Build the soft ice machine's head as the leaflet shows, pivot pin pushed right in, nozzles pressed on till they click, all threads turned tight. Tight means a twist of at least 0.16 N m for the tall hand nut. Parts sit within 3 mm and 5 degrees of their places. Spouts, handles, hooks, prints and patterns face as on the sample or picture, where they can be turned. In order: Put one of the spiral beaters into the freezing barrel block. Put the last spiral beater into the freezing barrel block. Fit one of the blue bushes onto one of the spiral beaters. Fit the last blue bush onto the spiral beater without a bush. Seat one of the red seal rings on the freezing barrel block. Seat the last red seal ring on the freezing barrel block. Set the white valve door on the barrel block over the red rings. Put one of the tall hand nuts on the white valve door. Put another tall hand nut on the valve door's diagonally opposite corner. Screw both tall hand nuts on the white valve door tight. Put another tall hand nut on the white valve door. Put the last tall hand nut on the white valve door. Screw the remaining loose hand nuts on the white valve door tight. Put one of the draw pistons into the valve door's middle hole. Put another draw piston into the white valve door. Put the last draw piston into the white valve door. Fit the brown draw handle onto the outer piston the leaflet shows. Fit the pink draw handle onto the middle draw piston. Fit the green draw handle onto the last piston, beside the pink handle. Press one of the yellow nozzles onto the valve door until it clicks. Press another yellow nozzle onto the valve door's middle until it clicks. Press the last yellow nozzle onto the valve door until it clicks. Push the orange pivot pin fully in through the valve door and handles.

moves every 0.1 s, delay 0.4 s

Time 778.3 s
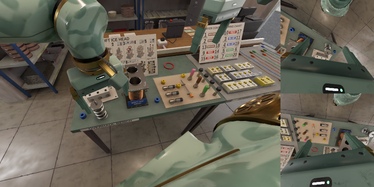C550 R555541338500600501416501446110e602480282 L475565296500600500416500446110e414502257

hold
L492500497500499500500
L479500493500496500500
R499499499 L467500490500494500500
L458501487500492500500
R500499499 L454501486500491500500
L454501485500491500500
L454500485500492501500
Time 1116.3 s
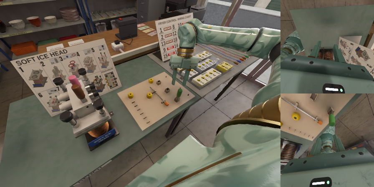C550 R548590340495592462599501487040e606534314 L379563285501600499471501596041e378508213

hold
hold
hold
hold
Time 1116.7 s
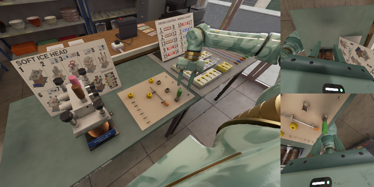C550 R555594342492592463598500479040e609535311 L379564285501600499471501596041e379508213

R499499500
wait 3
R500511500
R499523500
R499527500
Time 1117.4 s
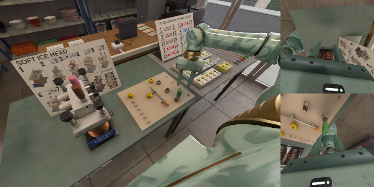C550 R554594342492592463598500479040e609535311 L379564285501600499471501596041e379508213

R500525500
R501520500
R500513500
R500506499
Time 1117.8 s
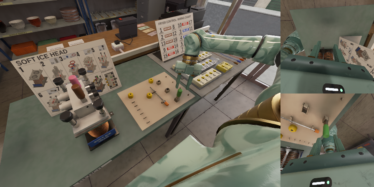C550 R554600342492592463598500480040e608535312 L379563285501600499471501596041e378508213

hold
hold
R501499500500500500460
hold
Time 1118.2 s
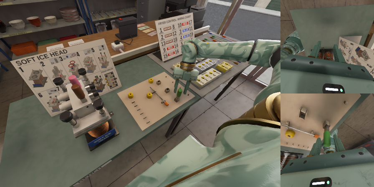C550 R554608342492592463598500480040e607537313 L379563285501600499471501596041e378508213

hold
hold
hold
hold
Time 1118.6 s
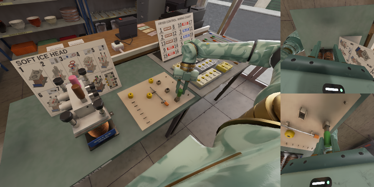C550 R554608342492592463598500479022e607537313 L379563285501600499471501596041e378508213

R499484500
R497469499
R482468496
R466471493
R458473492
R458474492e479490519
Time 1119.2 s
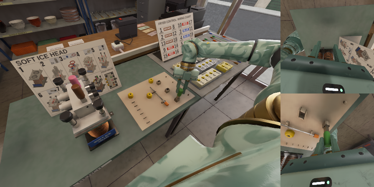C550 R554604342493592462598499479021e608536312 L379563285501600499471501596041e378508213

R458473491
R459473491
R459474491
R459474491
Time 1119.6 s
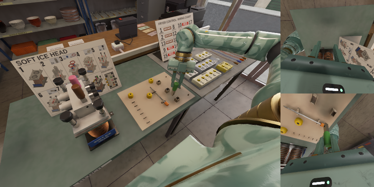C550 R539591339492593463598500480021e601533319 L379564285501600499471501596041e379508213

R459474491500500500500
R459474492
R458474492
R458474491
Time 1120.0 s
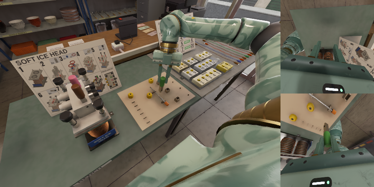C550 R520579336492593463598500480021e589529327 L379563285501600499471501596041e379508213

R459474491
R459474491
R459474492
R459474492
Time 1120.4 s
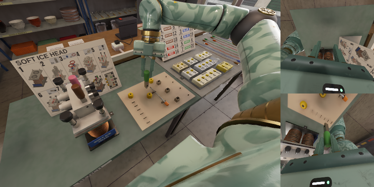C550 R504569332493592463598500480021e577525332 L379563285501600499471501596041e379508213

R459474491
R459474491501500501500
R459475491
R459474492
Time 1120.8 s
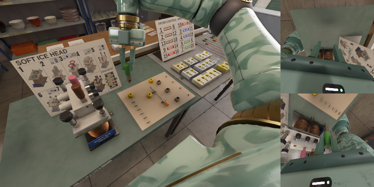C550 R485557329492592463598500480021e559519335 L379563285501600499471501596041e379508213

R459474492
R458475492
R457478491
R458486492501501500500
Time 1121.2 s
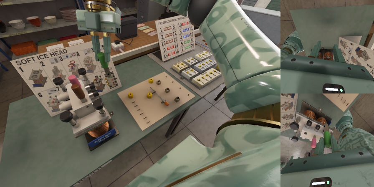C550 R464545325492593463598500480021e535509331 L379563285501600499471501596041e379508213

R467508494
R480529496
R492532500500500501500
R499524501
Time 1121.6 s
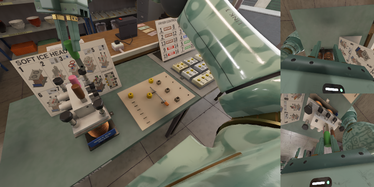C550 R448535322492592463598500480021e519504323 L379563285501600499471501596041e379508213

R501512500
hold
hold
R501500500
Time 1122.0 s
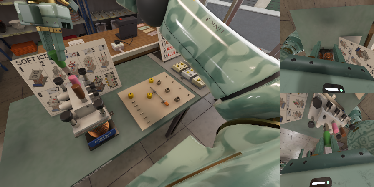C550 R437544320492593463598500479021e509509319 L379563285501600499471501596041e379508213

hold
hold
hold
R502500499
hold
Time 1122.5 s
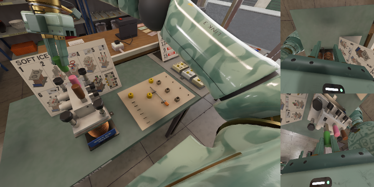C550 R437547320492593464598501479021e510511321 L379563285501600499471501596041e379508213

R501499500
hold
hold
R500501500
R501502501
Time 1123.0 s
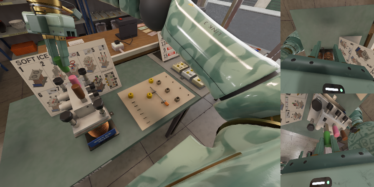C550 R438547320492593464598501479021e510511321 L379563285501600499471501596041e379508213

R501504502
R501504502
R501504502
R501504502
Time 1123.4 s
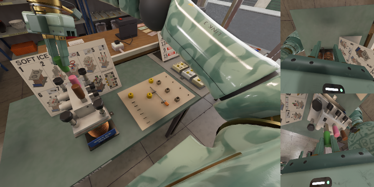C550 R438547320492593464598501479021e510511321 L379563285501600499471501596041e379508213

R501504502499500500500
R501504503
R501504502
R500505500
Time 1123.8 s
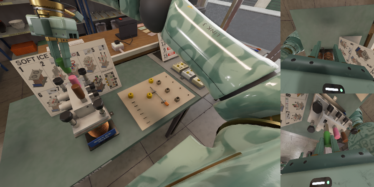C550 R438549321492593463598500479021e511512322 L379563285501600499471501596041e379508213

R500505499
R501504499
R501506500
R500499500
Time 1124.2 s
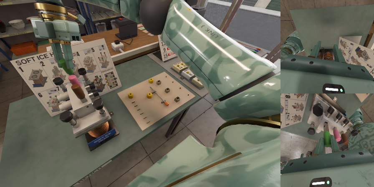C550 R438552322492592463598500479021e511513322 L379563285501600499471501596041e379508213

hold
hold
hold
hold
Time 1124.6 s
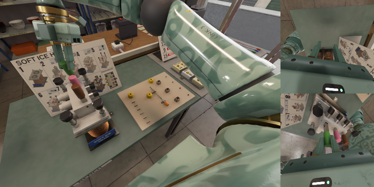C550 R438553323491592463598501479021e511514323 L379563285501600499471501596041e378508214

hold
R501500499
R501501499
R501503500
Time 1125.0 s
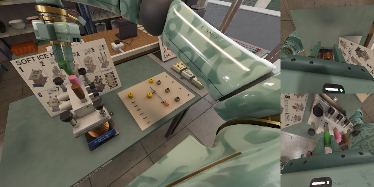C550 R438552322492592463598500479021e510514323 L379563285501600499471501596041e379508213

hold
R500503500
hold
hold
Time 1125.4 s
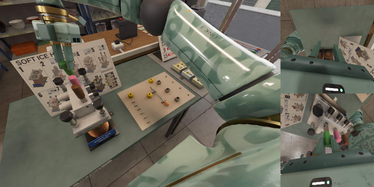C550 R438553322492592463598501479021e511514323 L379563285501600499471501596041e379508213

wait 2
R501503501
hold
R502503500
hold
R501502499
